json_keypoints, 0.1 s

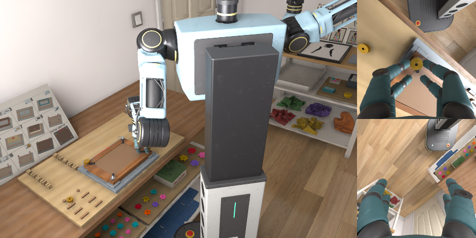R 340 -370 425, 0 0 -100, 0 100 0, 112, tips 19 -66 131, 19 66 131, -19 66 131, -19 -66 131. L 175 309 76, 0 -1 -100, -99 12 0, 22, tips 19 19 131, 19 -19 131, -19 -17 131, -19 16 131. Base. Camera -881 272 904, 83 -10 -55, -14 -99 -4
{"right": {"points": [340.3, -369.9, 545.0, 340.2, -435.6, 424.9, 340.2, -303.9, 425.1], "thumb": [18.6, -65.9, 131.1], "index": [18.6, 65.8, 131.2], "middle": [-18.6, 65.8, 131.2], "ring": [-18.6, -65.8, 131.2]}, "left": {"points": [174.8, 309.9, 195.5, 153.9, 311.5, 75.6, 195.2, 306.5, 75.5], "thumb": [18.7, 18.9, 131.3], "index": [18.6, -18.9, 131.0], "middle": [-18.6, -16.9, 130.7], "ring": [-18.6, 15.6, 131.2]}, "base": [0.0, 0.0, 0.000]}

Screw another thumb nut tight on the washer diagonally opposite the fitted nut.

{"right": {"points": [340.6, -370.5, 544.5, 340.5, -436.2, 424.4, 340.5, -304.5, 424.6], "thumb": [18.6, -65.8, 131.2], "index": [18.6, 65.7, 131.2], "middle": [-18.6, 65.7, 131.2], "ring": [-18.6, -65.7, 131.2]}, "left": {"points": [164.3, 305.5, 195.7, 145.0, 294.9, 75.7, 183.3, 316.3, 75.7], "thumb": [18.7, 19.8, 131.1], "index": [18.6, -20.9, 130.8], "middle": [-18.6, -13.0, 130.7], "ring": [-18.6, 10.6, 131.2]}, "base": [-0.1, 0.1, 0.000]}
